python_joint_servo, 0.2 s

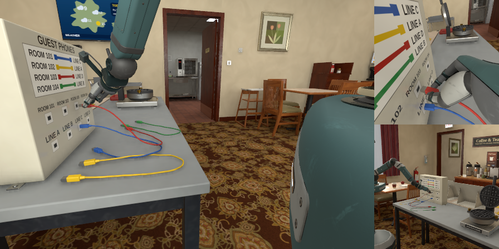R joints 7 49 92 -19 62, 790 -53 922, 59 46 -66, 62 -79 1, 3, tips 16 34 124, 16 58 125, 7 45 63. Torso joints 620. Base. Camera 153 235 1023, 56 -78 -28, -81 -59 0
arm.servo_j([0.123, 0.853, 1.605, -0.336, 1.079])
arm.gripper.move(0.003)
arm.move_thumb(0.016, 0.034, 0.124)
arm.move_index(0.016, 0.058, 0.125)
arm.move_middle(0.007, 0.045, 0.063)
torso.move(0.620)
base.move(0.000, 0.000, 0.000)

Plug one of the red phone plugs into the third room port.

arm.servo_j([0.120, 0.856, 1.586, -0.307, 1.051])
arm.gripper.move(0.000)
arm.move_thumb(0.016, 0.045, 0.121)
arm.move_index(0.018, 0.046, 0.121)
